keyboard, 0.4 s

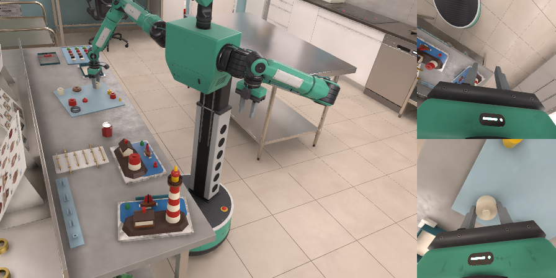R -639 1055 2075, 1 100 -1, -14 -1 -99, 47. L 219 674 1199, -1 100 1, 78 2 -63, 40. Base. Camera 1085, 6 56 82, 100 -10 0

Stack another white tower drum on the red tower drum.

R> d2 r22 s9 x10
